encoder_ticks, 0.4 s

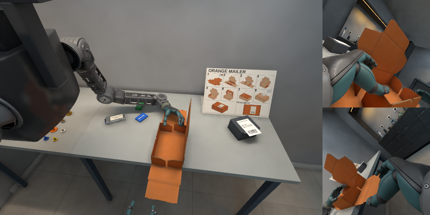R joints 14 64 -74 92 45 44 88, 392 -213 890, 13 99 -10, 99 -13 0, 68, tips 15 5 125, 21 88 126, 4 88 125, -12 89 122. L joints 0 16 7 78 109 -69 -37, 488 205 933, -4 -96 -27, -93 14 -35, 70, tips 26 -9 125, 21 -94 126, 4 -95 125, -12 -96 121. Torso joints 463. Base. Camera 505 -424 1607, -9 75 -66, 99 10 -2
2212,2771,1203,3093,2554,2550,3046,68,15,5,125,21,88,126,4,88,125,-12,89,122,2045,2227,2131,2933,3294,1262,1630,70,26,-9,125,21,-94,126,4,-95,125,-12,-96,121,463,0,0,2048

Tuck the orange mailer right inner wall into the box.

2193,2548,1208,2843,2553,2677,3076,68,15,5,125,21,88,126,4,88,125,-12,89,122,2041,2222,2133,2926,3296,1257,1614,80,15,0,124,21,-94,126,4,-94,125,-13,-95,122,463,0,0,2048
